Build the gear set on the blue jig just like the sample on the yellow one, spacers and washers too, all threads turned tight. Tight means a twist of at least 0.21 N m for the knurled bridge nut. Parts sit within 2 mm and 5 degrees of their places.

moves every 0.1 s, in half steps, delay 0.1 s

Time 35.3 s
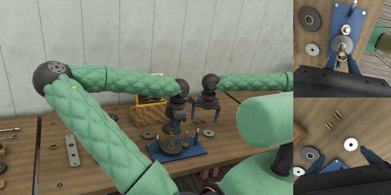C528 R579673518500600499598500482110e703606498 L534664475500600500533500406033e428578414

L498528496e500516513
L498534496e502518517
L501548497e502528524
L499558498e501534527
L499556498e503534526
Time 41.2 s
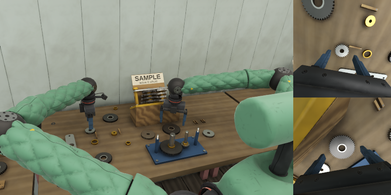C528 R539682520500600499598499482110e663606512 L431682507500600500534500406069e401606385

R504532498
R502532499
R501526497e485514506
R501516497e488508504
R504510498503500501460e488512504
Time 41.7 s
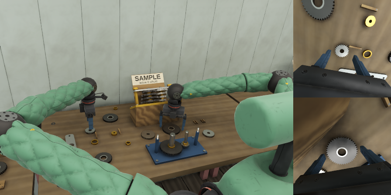C528 R539691520500600499598499482110e662610513 L431682508500600500534500406069e401606385

R504506498500500500460
R502500499500500500460
R502498499500500500460
R502498499500500500490
R501486497500500500490
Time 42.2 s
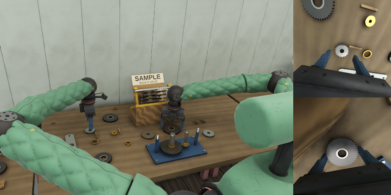C528 R539692520501600500598499482095e662611513 L431682507500600500534500406069e401607385

R503470496500500500490
R501444486501510502500
R500422470501524502500
R497406452500538500500e490452490
R496408437500548500500e484444486
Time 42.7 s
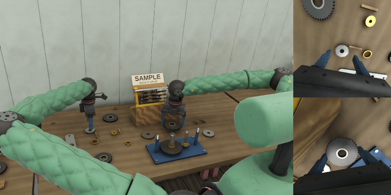C528 R538678514500600500594500466095e663603511 L431682507500600500534500406069e401606385

R493420424500556500500e484446486
R493430415500562500500e479448486
R494440412500562500500e475452486
R494446408500562500500e474450485
R493456411500556500500e471452484
